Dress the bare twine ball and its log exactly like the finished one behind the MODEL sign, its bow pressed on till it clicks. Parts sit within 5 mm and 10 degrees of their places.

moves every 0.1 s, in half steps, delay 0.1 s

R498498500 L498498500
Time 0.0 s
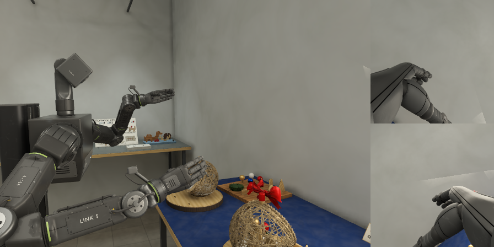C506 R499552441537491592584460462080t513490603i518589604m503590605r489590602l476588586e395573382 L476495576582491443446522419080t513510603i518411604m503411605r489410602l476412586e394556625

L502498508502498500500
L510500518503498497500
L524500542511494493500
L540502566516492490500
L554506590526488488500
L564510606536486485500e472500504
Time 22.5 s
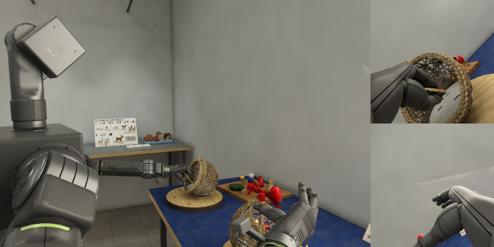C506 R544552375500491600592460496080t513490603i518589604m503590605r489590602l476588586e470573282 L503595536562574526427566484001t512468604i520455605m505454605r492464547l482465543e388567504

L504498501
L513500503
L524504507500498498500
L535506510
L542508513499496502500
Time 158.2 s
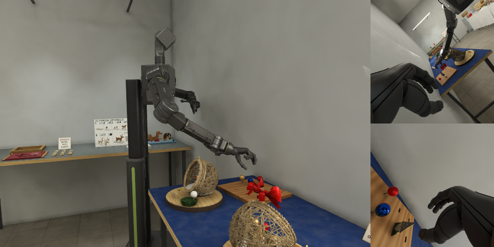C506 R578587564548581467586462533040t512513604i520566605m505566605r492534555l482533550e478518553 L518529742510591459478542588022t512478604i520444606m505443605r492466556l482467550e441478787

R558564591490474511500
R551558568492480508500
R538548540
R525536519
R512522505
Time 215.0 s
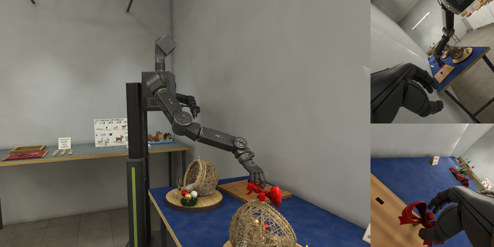C506 R577601530503599489549489413037t513514605i520564605m505565605r492533556l483533550e494533566 L518538742510591459478542588022t512478604i520444606m505443605r492466556l482467550e441487787

Rt500505500i500495500m500495500
hold
Rt500505500i500495500m500495500
Rt500505500i500495500m500495500
Rt500504500i500495500m500495500
Rt500505500i500495500m500495500
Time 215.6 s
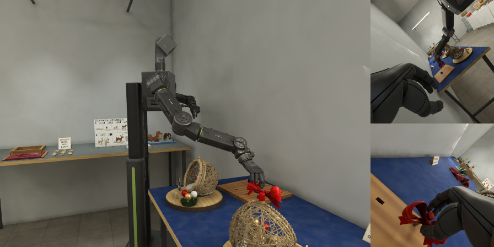C506 R577601530503599489549489413023t513521605i520557605m505557605r492533556l483533550e494533566 L518538742510591459478542588022t512478604i520444606m505443605r492466556l482467550e441487787

Rt500505500i500495500m500495500
Rt500505500i499500500m501500500
Rt500503499i499498499m500498499
Rt500505498i499497499m500497498r500500498l500500498
Rt500504498i500496499
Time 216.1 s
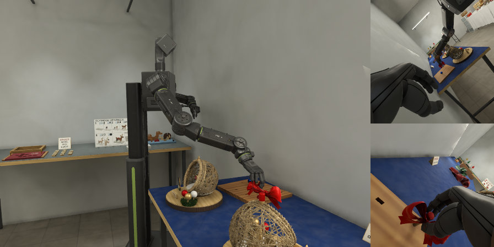C506 R577601530503599489549489413018t513524605i520555605m505555605r492533555l483533550e494533566 L518538742510591459478542588022t512478604i520444606m505443605r492466556l482467550e441487787

Rr500500497l500500498
Rl500500498
R498496500r500500498
R498490500r500501498
R498484500l500501499
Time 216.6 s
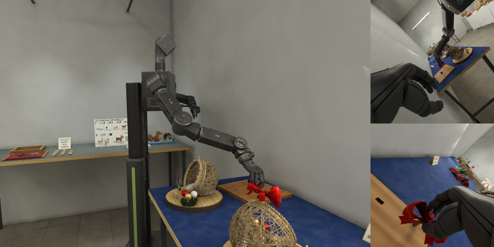C506 R577601530503599489549489413017t513525604i520555605m505555605r492533552l482533547e494533566 L518538742510591459478542588022t512478604i520444606m505443605r492466556l482467550e441487787

R498476500
R498470500r500501499l500501499
R498468500
R498472499m500498500
R498478499
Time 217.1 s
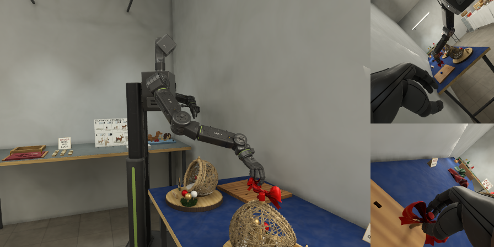C506 R578596530503599489549489413017t513525604i520554605m505554605r492535550l482534546e492532564 L518538742510591459478542588022t512478604i520444606m505443605r492466556l482467550e441487787

hold
hold
hold
hold
R495490497500496498500
R490478492500492498500t500503500e480488476
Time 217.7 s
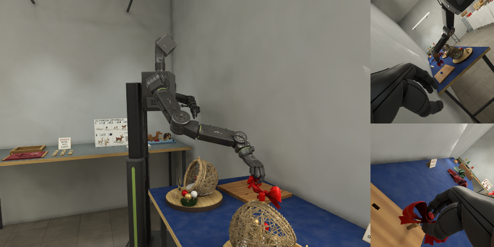C506 R577595530503599489549489413016t513525604i520554605m505554605r492535550l482534546e492532563 L518538742510591459478542588022t512478604i520444606m505443605r492466556l482467550e441487787

R479456482499480496500t500502500e454476451
R465434475499466494500r500500501l500500501e428458429
R446416470498450492500i500499500
R427404468498436492500m500499500
R410402476498428490500
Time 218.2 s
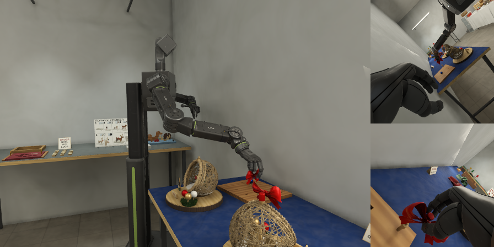C506 R572584525508599489564486424017t513524604i520554605m505554605r492535551l482534546e477523549 L518538742510591459478542588022t512478604i520444606m505443605r492466556l482467550e441487787

R398404485498424490500i499498500r500500501
R389410500498424490500m500498499l501499501
R388418514498426490500
R402436527501436494500i500498499
R416456534503446497500t501503500
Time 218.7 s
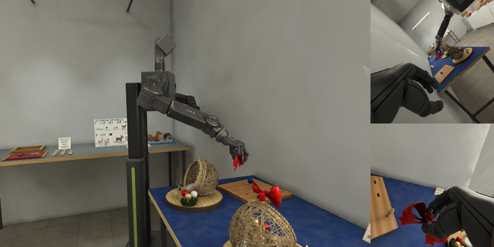C506 R555568522520598491588478459016t513524604i520553606m505554605r492535552l482533547e459496536 L518538742510591459478542588022t512478604i520444606m505443605r492466556l482467550e441487787

R425472532504458501500
R427478523502464501500
R428480517502468500500
R430484517502472500500
R433488520502474500500
